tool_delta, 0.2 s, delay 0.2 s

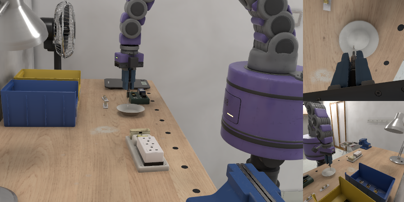R -67 329 1244, 1 100 -1, 88 0 48, 14. Base. Camera 443, 2 29 96, 100 -6 0

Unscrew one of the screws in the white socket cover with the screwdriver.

R499501502500500500491 B500500500
